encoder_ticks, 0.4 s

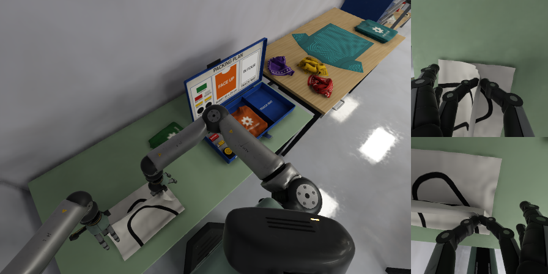R joints 101 3 -115 92 -62 11 -98, 486 48 121, -1 5 -100, 14 -99 -5, 0, tips 0 -9 145, 23 78 145, 0 3 148, -23 77 145. L joints 110 42 -132 102 -70 5 -34, 506 337 122, -5 18 -98, 100 0 -5, 0, tips 0 10 146, 23 -78 145, 0 -7 148, -23 -77 145. Torso joints 775. Base. Camera 163 70 1053, 38 -36 -85, -66 -75 3
3197,2078,738,3095,1343,2168,931,0,0,-9,145,23,78,145,0,3,148,-23,77,145,3301,2526,548,3211,1253,2109,1659,0,0,10,146,23,-78,145,0,-7,148,-23,-77,145,775,0,0,2048

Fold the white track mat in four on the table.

3158,2029,692,2983,1358,2163,887,0,0,7,137,23,78,145,0,-23,132,-23,77,145,3215,2491,580,3089,1279,2101,1600,0,0,-9,136,23,-78,145,0,22,131,-23,-78,145,775,0,0,2048
